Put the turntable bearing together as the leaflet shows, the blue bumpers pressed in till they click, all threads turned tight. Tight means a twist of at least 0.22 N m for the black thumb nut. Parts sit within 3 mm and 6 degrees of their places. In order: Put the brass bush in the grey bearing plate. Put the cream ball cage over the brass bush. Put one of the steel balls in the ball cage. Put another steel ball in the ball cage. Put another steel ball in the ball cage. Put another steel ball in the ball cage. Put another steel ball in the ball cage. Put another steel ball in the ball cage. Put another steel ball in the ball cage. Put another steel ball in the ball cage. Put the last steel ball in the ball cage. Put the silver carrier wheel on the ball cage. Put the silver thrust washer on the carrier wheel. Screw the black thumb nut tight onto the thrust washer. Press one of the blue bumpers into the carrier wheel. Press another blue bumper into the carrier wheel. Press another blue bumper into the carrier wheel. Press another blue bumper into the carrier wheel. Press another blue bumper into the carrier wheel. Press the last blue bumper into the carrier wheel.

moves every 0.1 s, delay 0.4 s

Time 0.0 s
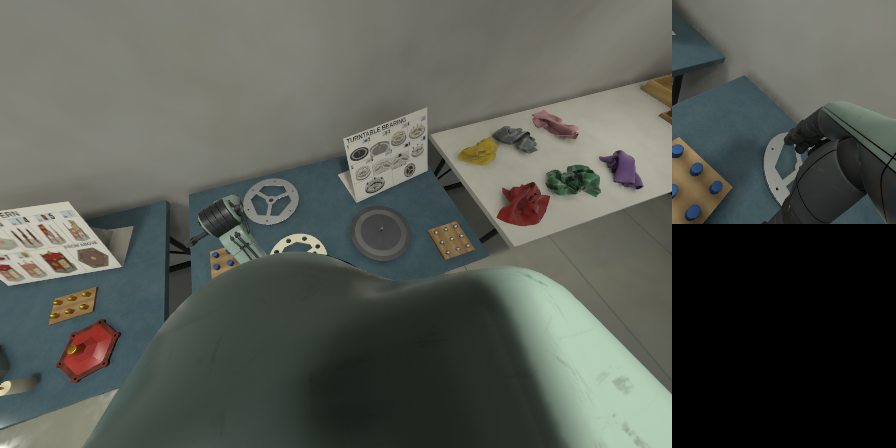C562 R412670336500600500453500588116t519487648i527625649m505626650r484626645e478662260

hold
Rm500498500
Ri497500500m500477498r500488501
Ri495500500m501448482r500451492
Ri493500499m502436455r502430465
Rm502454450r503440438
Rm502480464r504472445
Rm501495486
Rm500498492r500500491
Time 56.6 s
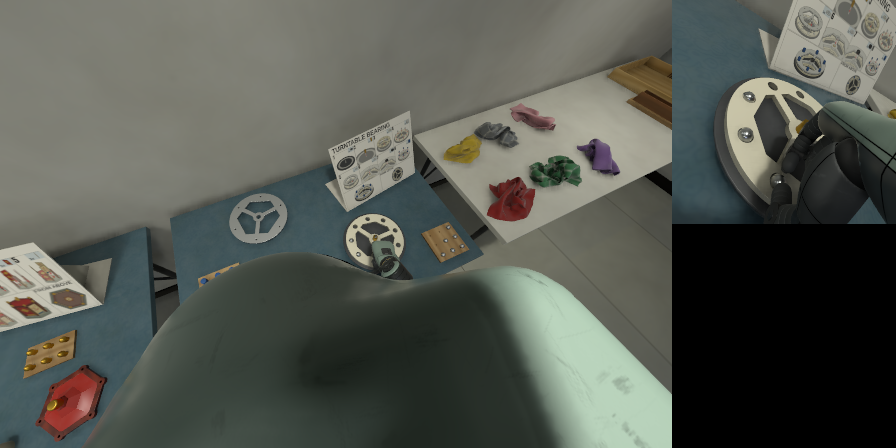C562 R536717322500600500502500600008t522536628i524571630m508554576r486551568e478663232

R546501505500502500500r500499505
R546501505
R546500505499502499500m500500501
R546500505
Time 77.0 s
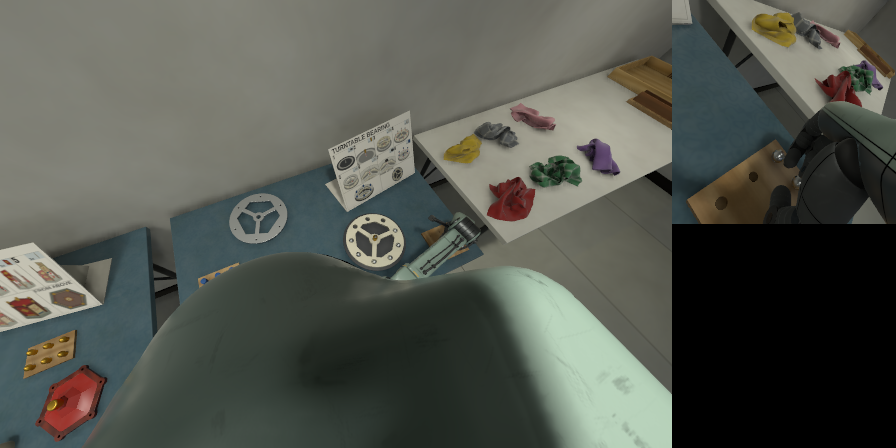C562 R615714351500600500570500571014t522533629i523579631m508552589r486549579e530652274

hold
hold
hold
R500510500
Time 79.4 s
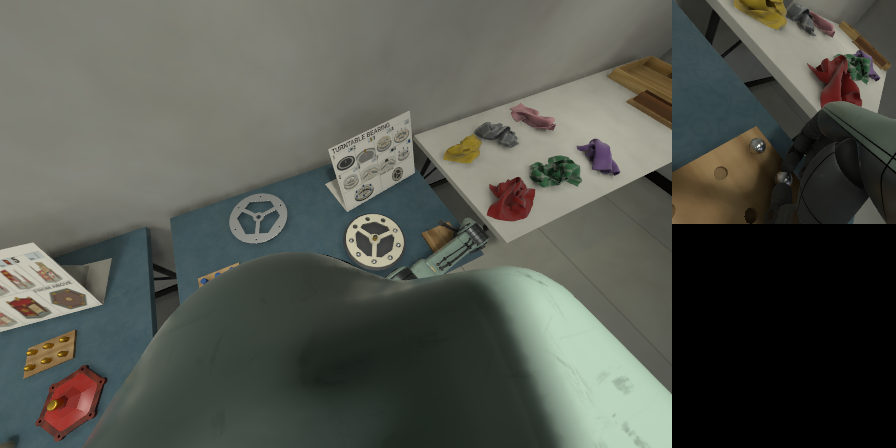C562 R626723350500600500572500569006t522537628i524570630m508553587r486549577e539646278

R472488506t500505498m500500496r500501497
R461492509
R455496511m500500497r500501497
R453499511
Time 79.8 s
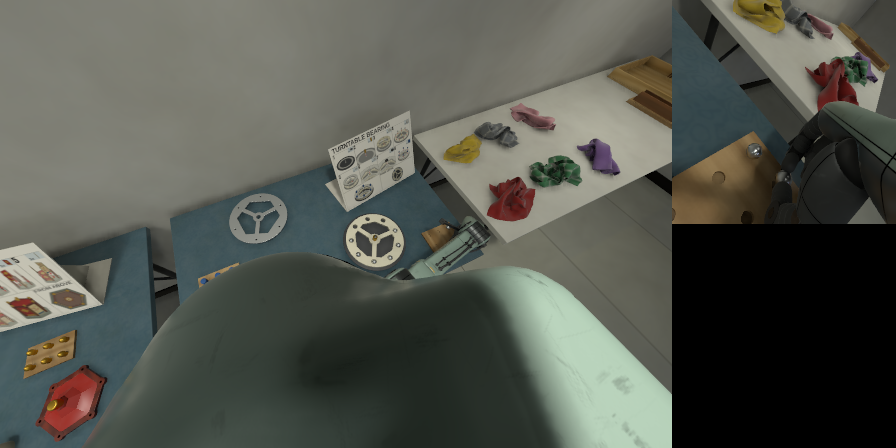C562 R625719351501600500572499569005t523537628i525570630m508553582r486549573e538647277

R453499512m500501498r500501498
R452499512
R452499511
R453498511
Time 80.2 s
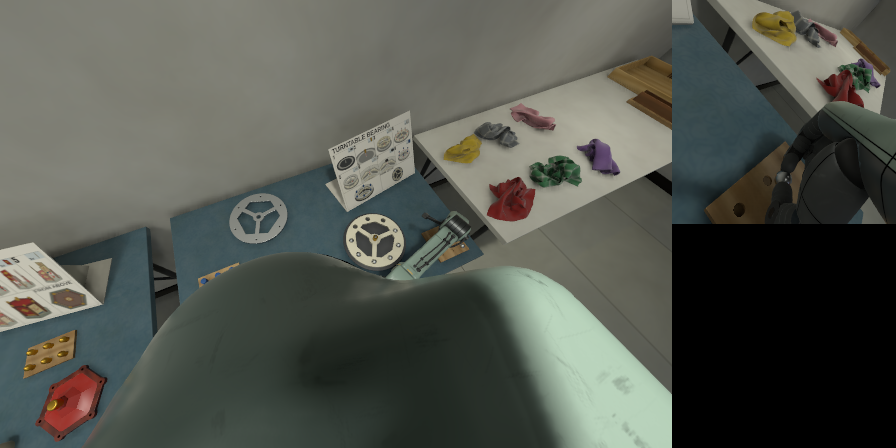C562 R608716355501600500572499569005t522537628i525570630m508553578r486550569e526654274

R453498511
R453499512
R453499512
R453498511
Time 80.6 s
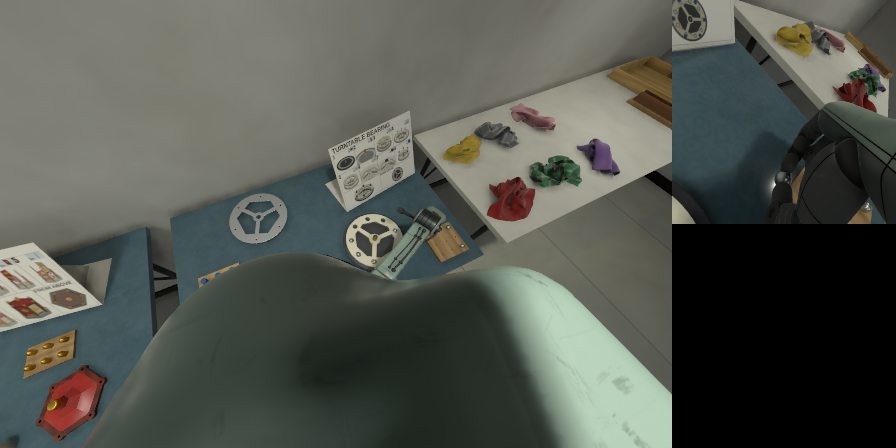C562 R586716360501600500572499569006t522538628i525570630m508554576r486551568e513659270

R454499510
R463503509
R474508507
R487511504
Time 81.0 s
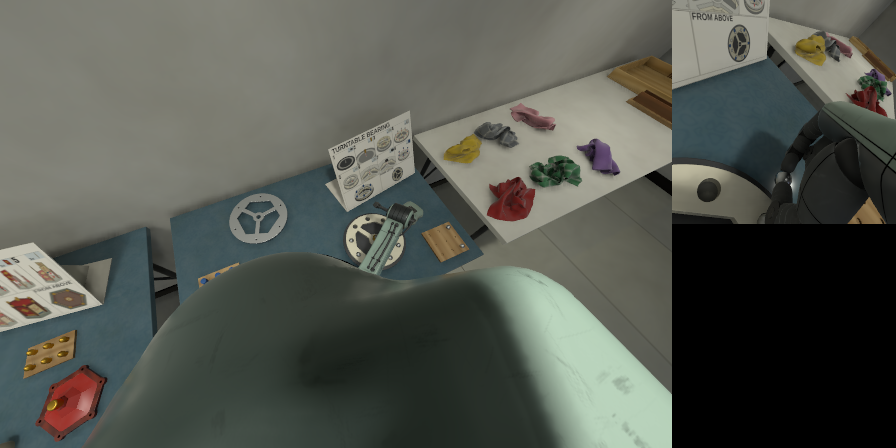C562 R565715365501600500572499569006t522538628i525570630m508554576r486551568e504661266

R496510501
R500506500
hold
hold
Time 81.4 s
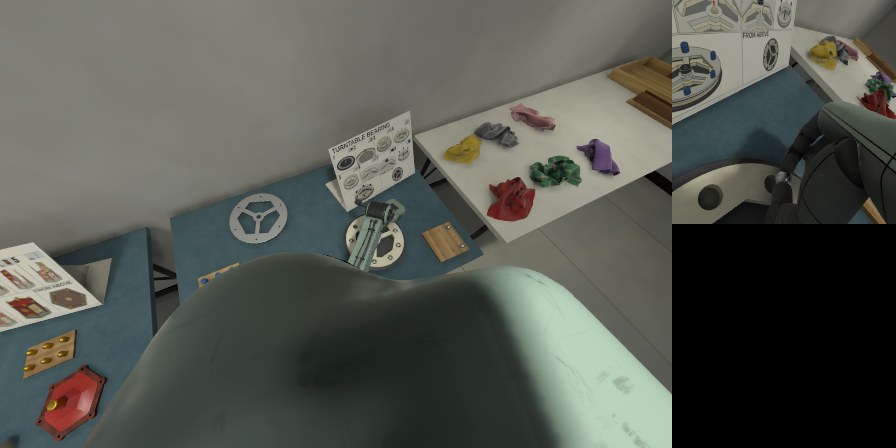C562 R550717368501600500572499569006t522538628i525570630m508554576r486551568e499662264

hold
R500501500t500503499i500497499
Rt499500500i500499500
Rt500499500i500501500
R500498499
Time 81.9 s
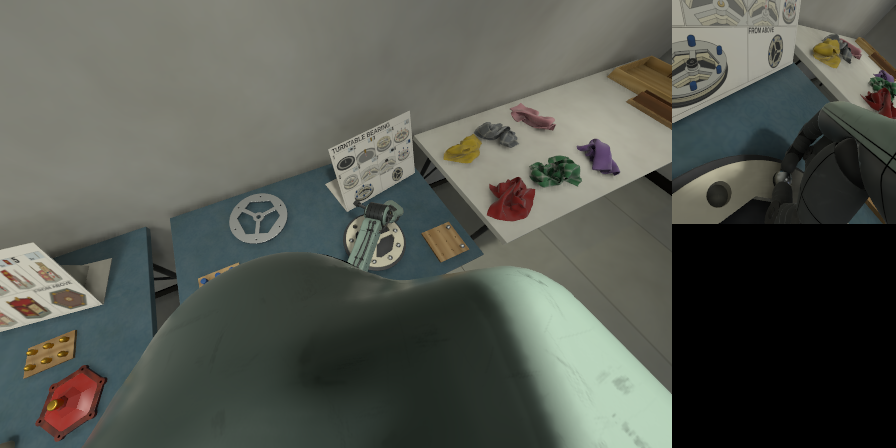C562 R550719369501600500572499569006t522538628i525570630m508554576r486551568e499662264

R500492500t501498500i500502500m500500501r500500501
R503487500t500496500i499507500m500499506r500498505
R516487498500501500500t500496500i499508500m500500507r500499506
R532490496t500498500m500500507r500499507
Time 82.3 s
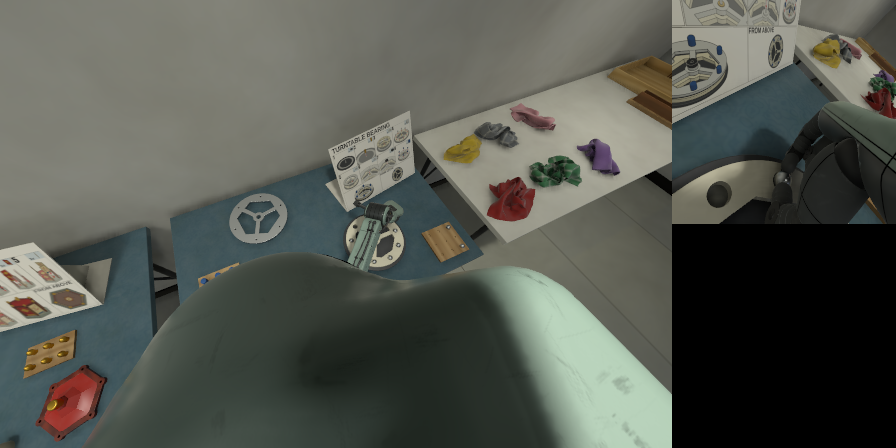C562 R550719369501600500572499569006t522537628i524570631m508554576r486551568e499662264

R544494496500501500500m500500507r500499506
R550499495500502500500t500501500m500499506r500499505
R552501495500502500500
R552500495500502500500r500500502
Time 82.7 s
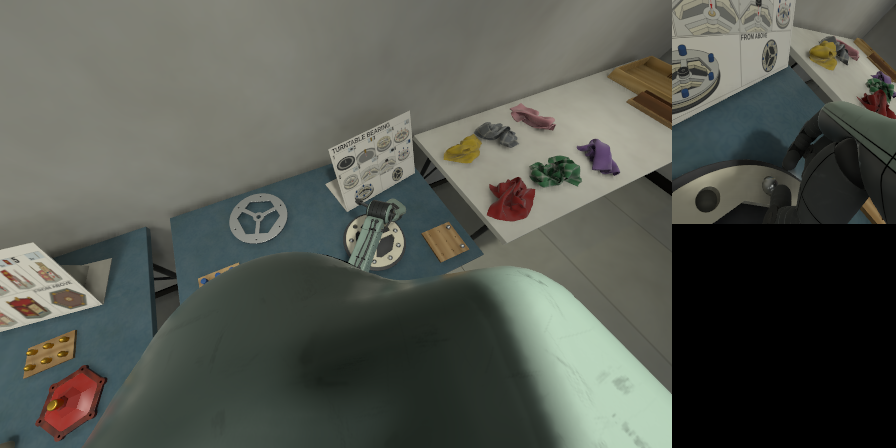C562 R553715368501600500573499569013t522533628i524576631m508553581r486549572e500662265

R553500494500502499500
R553500494500502499500
R552500494500502499500
R552500494500502499500
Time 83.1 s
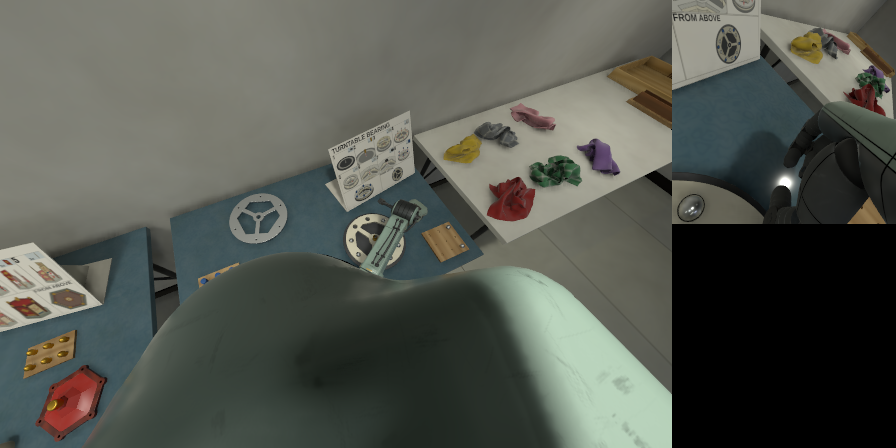C562 R574714366500600500574500567014t522533628i523579631m508552589r486549579e508659270

R549501495500502499500
R545500496500502499500
R536500496500502499500
R526500497
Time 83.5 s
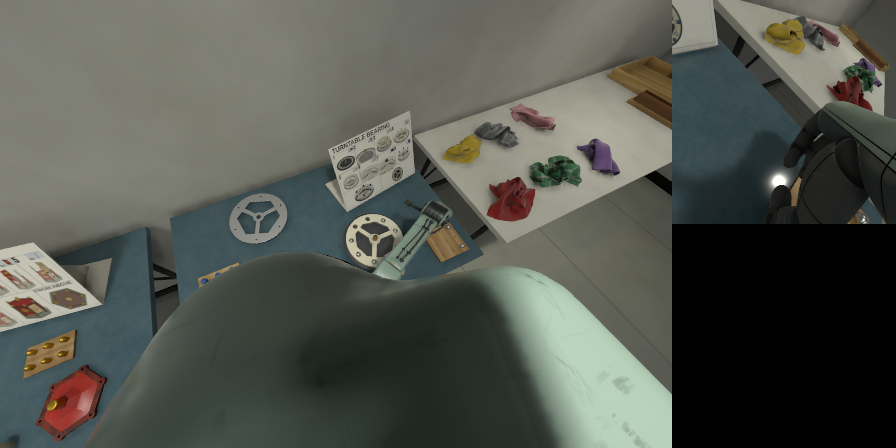C562 R598714364500600500576500565013t522533628i523579631m508552589r486549580e520654277

R513500499
hold
hold
R499500500
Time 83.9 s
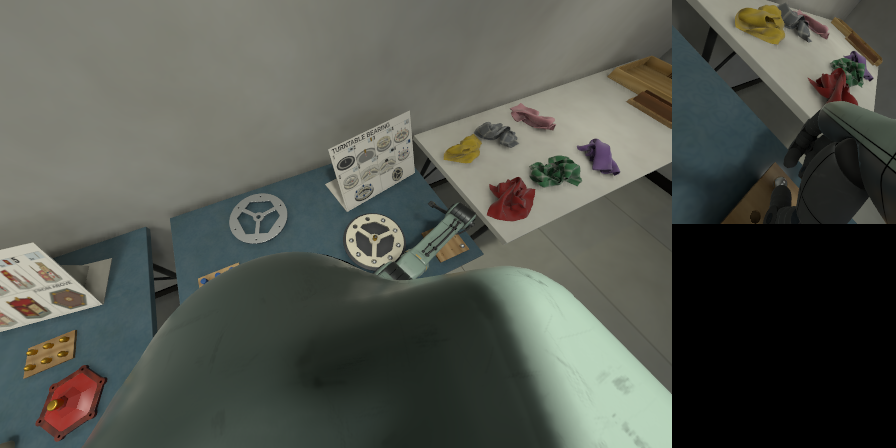C562 R618714362500600500577500563013t522533628i523579631m508552589r486549580e533647282

hold
hold
R500510500
R499520500501500500500
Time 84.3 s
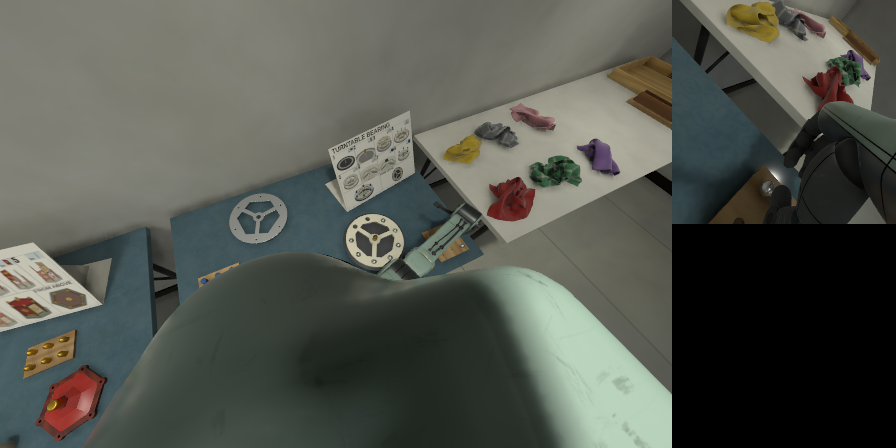C562 R622714361500600500578500563013t522533628i523579631m508552589r486549580e536645283

R500520501
R500516500
R500509500500500500500
hold
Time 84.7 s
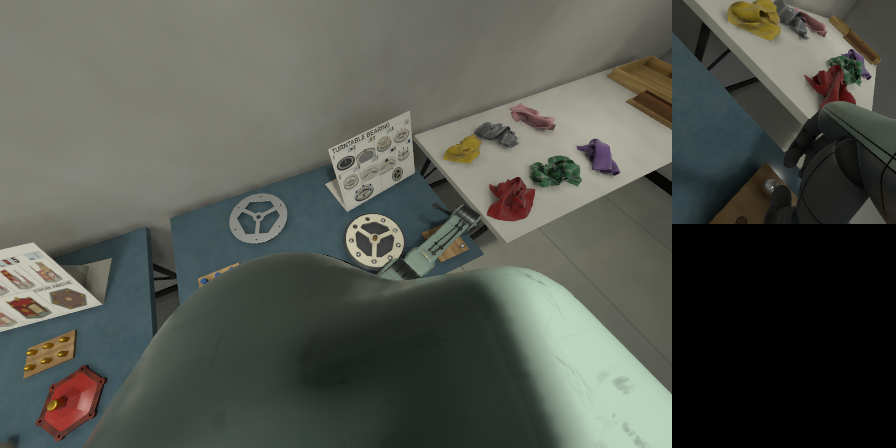C562 R622717361500600500578500563013t522533628i523579631m508552589r486549580e536645283

R500499500
hold
Rt500501500i500498500
Rt500505500i500495500
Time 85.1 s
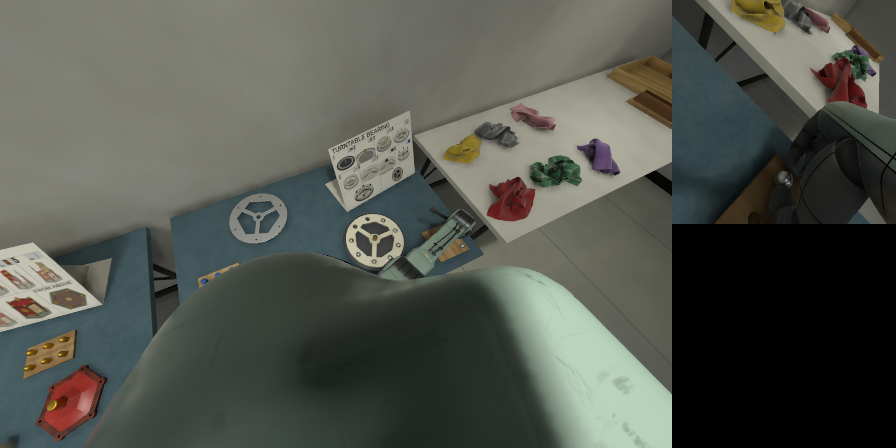C562 R622723362500600500578500563013t522533628i523579631m508552589r486549580e538644284

hold
Rt500500501i500495500
Rt500497500i501495500
Ri501495500
Rt500500499i500499499
